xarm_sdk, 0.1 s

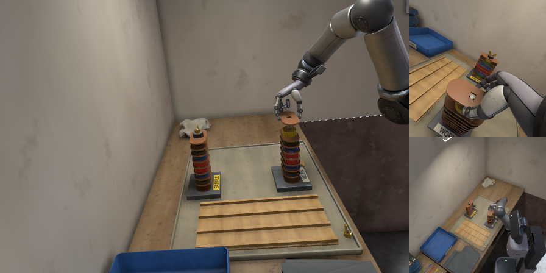R 274 -394 238, 22 36 -91, 87 -50 1, 32, tips 12 8 104, 12 69 105, 5 38 54, -8 36 48. Base. Camera 935 432 622, -38 -85 -38, -89 45 -11
arm.set_servo_cartesian([273.6, -394.0, 238.0, 179.6, -25.0, 60.2])
arm.set_gripper_position(338)
arm.move_thumb(11.6, 8.4, 104.3)
arm.move_index(12.2, 68.6, 105.3)
arm.move_middle(5.3, 37.5, 53.9)
arm.move_ring(-8.2, 35.8, 47.8)
base.move(0.0, 0.0, 0.0)

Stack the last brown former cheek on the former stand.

arm.set_servo_cartesian([273.7, -394.0, 217.6, 179.6, -25.0, 60.1])
arm.set_gripper_position(178)
arm.move_thumb(11.9, 16.3, 103.7)
arm.move_index(12.8, 61.1, 104.7)
arm.move_middle(5.3, 37.1, 54.2)
arm.move_ring(-8.2, 35.3, 48.2)
base.move(0.0, 0.1, 0.0)
